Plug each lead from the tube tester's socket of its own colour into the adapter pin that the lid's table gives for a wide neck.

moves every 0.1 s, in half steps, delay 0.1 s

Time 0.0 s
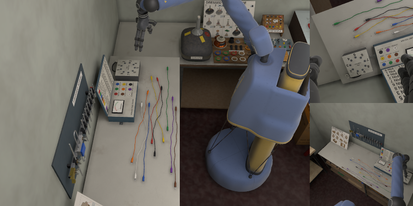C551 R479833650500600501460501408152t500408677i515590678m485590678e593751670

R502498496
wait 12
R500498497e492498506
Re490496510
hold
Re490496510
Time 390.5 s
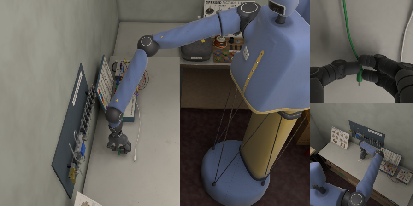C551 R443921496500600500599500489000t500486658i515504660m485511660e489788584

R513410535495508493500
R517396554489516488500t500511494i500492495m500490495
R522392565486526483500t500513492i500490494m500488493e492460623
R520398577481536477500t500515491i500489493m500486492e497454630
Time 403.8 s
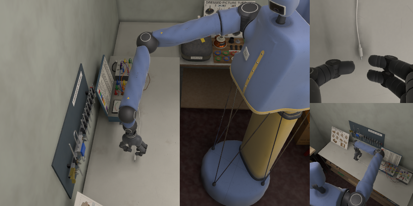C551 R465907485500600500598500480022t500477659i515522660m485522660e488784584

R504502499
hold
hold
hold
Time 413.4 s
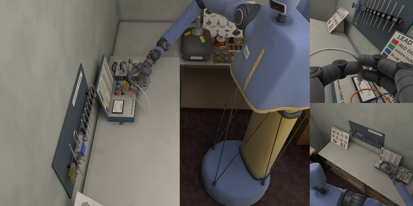C551 R460871587444520420418474551000t500488659i515503660m485512661e578812728

R500502620472536488500
R499504626471532491500e536458526
R498508629474524494500
R498508632479518498500
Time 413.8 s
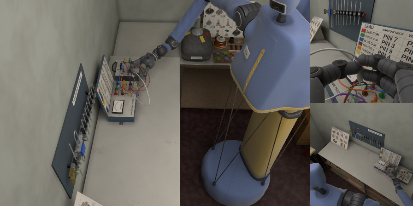C551 R459871613427511432431494572000t500488659i515503660m485512661e587803735

R497510634486512500500
R497508634491506501500
R497508634
R498512632
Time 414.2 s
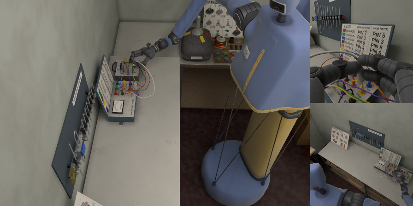C551 R458873642423505436436502577000t500488659i515503660m485512661e590791739

R497522630
R494538622
R493564598
R493582566e517594483
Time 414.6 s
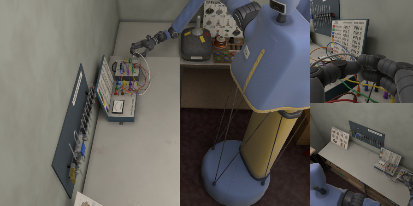C551 R457880668423505436436501577000t500488659i515503660m485512661e591786740

R495582538
R494568519
R497548507
R500530503
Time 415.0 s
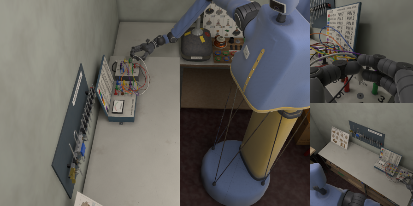C551 R455896676423504436436501577000t500488659i515503660m485512661e594803737

Rt500517489i500487492m500484491
R502502499t500514491i500490493m500487493
Rt500511494i500492496m500489495
Rt500510494i500493496m500490495
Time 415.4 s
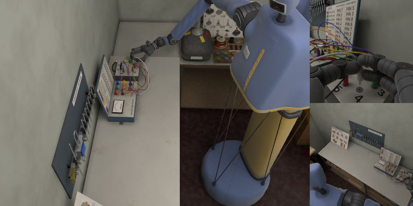C551 R455899676423505436436501577000t500487659i515503660m485512661e595807735

hold
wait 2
R502494499
hold
hold
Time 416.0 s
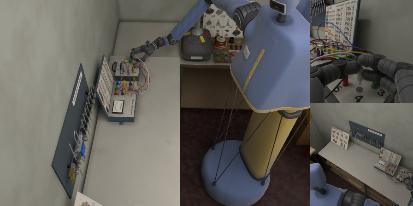C551 R455899676423505436436501577000t500487659i515503661m485512661e595807735

hold
R504498499
R506502501497500500500
R506506501
R506508501497500500500
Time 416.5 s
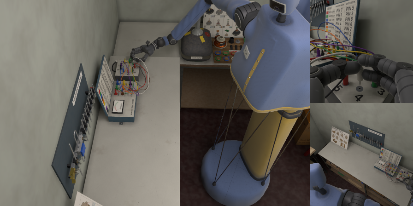C551 R455900676423504436436502577000t500487659i515503661m485512661e595808735

R504508499497500500500
R500506497
R497504495
R497504495
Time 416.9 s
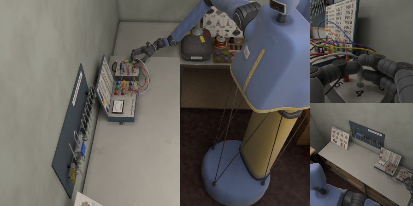C551 R455902676423504436436504577000t500487659i515503661m485512661e596811734

R499504496
R503504498
R504504499
R504506499
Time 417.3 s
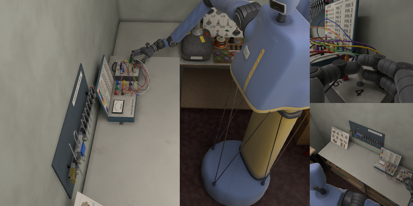C551 R455904676423504436436504577000t500487659i515503660m485512661e595813734

R502506499t500512493i500492494m500489494
R502506499t500514491i500490493m500487493
R503508498t500516490i500489492m500485492
R503508498t500517489i500487491m500484491
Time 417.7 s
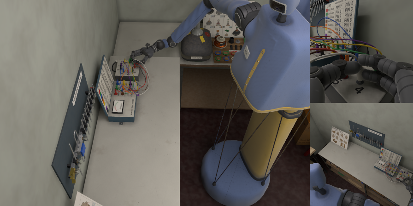C551 R455905676423504436436504577000t500487659i515503660m485512661e596814733

R503510498t500519487i500486490m500482490
R504514499t500521485i500484488m500481488
R504518499i500484489
R503522498
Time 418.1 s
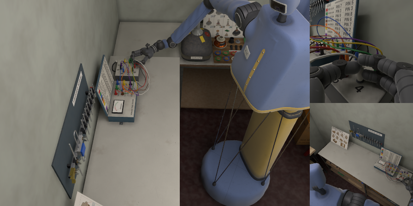C551 R455906676423504436436503577000t500487659i515503660m485512661e596816732

R503516498499502498500
Rm500481489
hold
hold
R504510499t500520486i500485489m500482489
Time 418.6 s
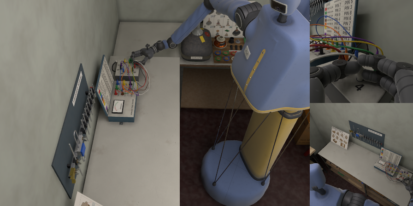C551 R454907676423504437437504578000t500487659i515503660m485511661e596817732

R504504499t500513491i500494494m500489493
Rt500499498i500509498m500502497
R506502501t500490501i500518500m500509499
R515500507t500489502i500519501m500510500
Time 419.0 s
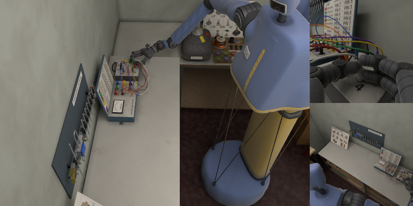C551 R454907676423504437437504578001t500486658i515507659m485513659e596816732

R522488514t500489501m500510501
R535470522500498497500t500496499i500505500m500507501
R543454523503496493500t500500499m500503501e498424528
R541442513506498488500t500502499m500499500
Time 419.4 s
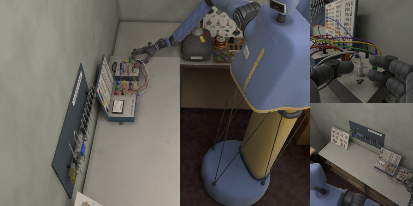C551 R460904680423506437437505577025t500475659i515522660m485523660e597811735

R531436502510500483500t500501500m500499500
R524434493512504482500t500491500i500509500m500507500
R520438483513508481500t500485504i500517507m500516507
R518450477514510482500t500482512i500520516m500519516
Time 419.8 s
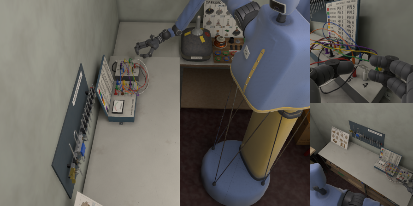C551 R466892681423520439439507579031t500472659i515526660m485526661e591782741

R512460479511508487500t500479517i500517515m500517514
R511472487507508490500
R509474491506508491500i500508504m500508504
R509476491507508493500
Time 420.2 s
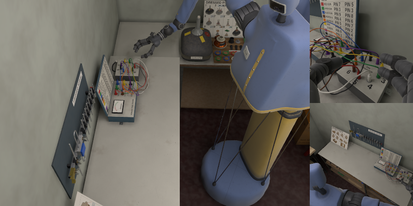C551 R468885678422532447446507584074t500449676i515546676m485546676e582759740

R510474486507510493500e521474505
R511470480509512491500t500500499e533476508
R511462475509516489500e539468509
R514456475511518487500e540460508
